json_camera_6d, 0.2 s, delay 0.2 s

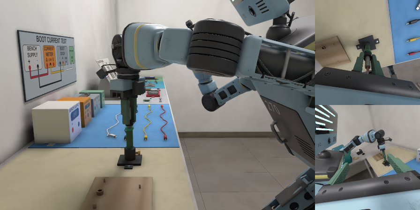R 137 -251 1088, -26 28 -93, -96 6 28, 110. L -83 42 789, 0 98 20, 50 -18 85, 21. Camera 336, 0 -98 -21
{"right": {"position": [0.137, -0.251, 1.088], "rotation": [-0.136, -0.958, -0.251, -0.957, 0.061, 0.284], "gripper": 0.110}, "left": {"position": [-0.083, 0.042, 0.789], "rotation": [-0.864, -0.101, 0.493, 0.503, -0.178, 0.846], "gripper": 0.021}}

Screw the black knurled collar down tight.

{"right": {"position": [0.137, -0.250, 1.089], "rotation": [-0.136, -0.958, -0.251, -0.957, 0.062, 0.284], "gripper": 0.110}, "left": {"position": [-0.084, 0.042, 0.790], "rotation": [-0.192, -0.191, 0.963, 0.981, -0.037, 0.188], "gripper": 0.000}}
